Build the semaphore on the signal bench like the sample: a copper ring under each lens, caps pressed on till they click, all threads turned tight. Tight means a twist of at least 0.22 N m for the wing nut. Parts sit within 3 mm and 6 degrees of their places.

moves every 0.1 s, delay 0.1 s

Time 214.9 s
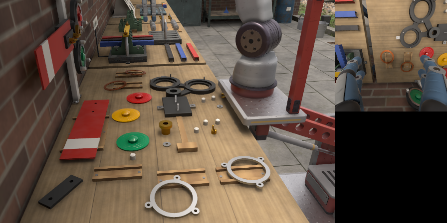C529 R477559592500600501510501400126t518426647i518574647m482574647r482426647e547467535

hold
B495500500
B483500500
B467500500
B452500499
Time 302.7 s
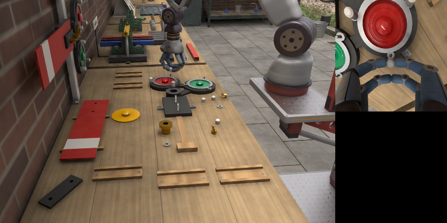C529 R503621581500600499417500556011t519486631i518513630m482507628r482494628e553485550

Ri500491496r500503499
hold
hold
R498501496502500499500r500502499
R497503493503500498500
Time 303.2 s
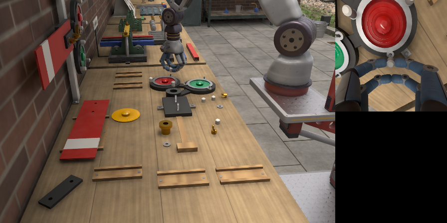C529 R503621581500600500417500556011t519486631i518513630m482507628r482494628e553485550

R498506494
R500507498t500504498i500494497m500499499r500501499
R500508500t500501499i500498499m500499500r500501500
R500508500t500499500i500500501m500501500r500499500
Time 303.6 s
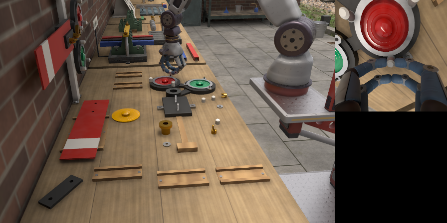C529 R502624579502600502417500556011t519486631i518514631m482507628r482494628e551486549

R500506500i500501500
Rt500499500m500501500r500499500
Ri500501499m500501500r500499500
Rt500497500i500503500m500503500r500497500
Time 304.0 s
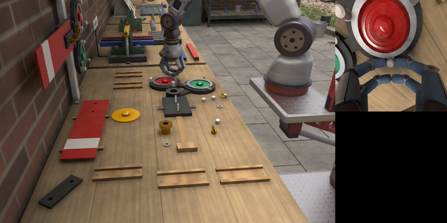C529 R502625579501600502417500556015t519484631i518515631m482508628r482492628e550487550

Rt500494500i500506500m500508501r500492501
Rt500496500i500504500m500508502r500491502
Rt499500500i500501500m500507502r500493502
R500499500r500496501
R500494500499500501500
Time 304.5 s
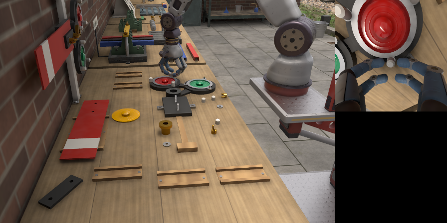C529 R502625579501600502417500556022t519480631i518519631m482517630r482484630e550487550

R500489500498500502500t500504500i500498500m500499501r500501501
R500487500498500501500t500506500i500495500m500496501r500504501
R499489500i500495500m500495500r500505500
R499493500t500504500i500495500m500495500r500505500
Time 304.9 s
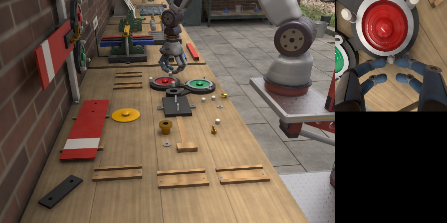C529 R502621579500600500417500556014t518486631i518516631m482516631r482485631e553485549

Rt500503500i500495500m500495500r500505500
R500500500t500503500i500495500m500495500r500505500
R500502500t500503500i500495500m500495500r500505500
R500504500t500504500i500495500m500495500r500505500
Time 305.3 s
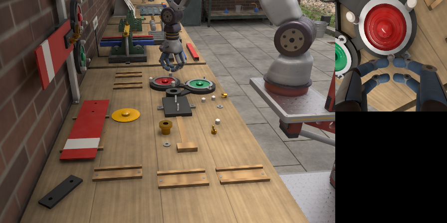C529 R502620579500600500417500556004t518490631i518510631m482510631r482491631e553484549

R500505500t500504500i500495500m500495500r500505500
R500507500t500504500
R500508500t500503498i500495497m500494497r500506497
R501510500t500509493i500484489m500483488r500517488
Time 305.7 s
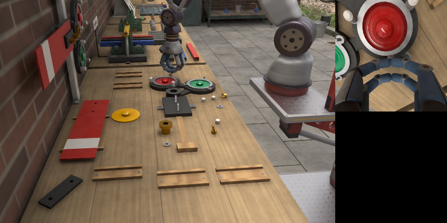C529 R502622579500600500417500556000t518494630i518506631m482507632r482494632e552485550

R501513499t500516487i500474479m500473476r500527476
R501515499t500520484i500470473m500469469r500531469
R502516499t500520485i500469474m500470471r500531470
R502516499t500520486i500469475r500530471
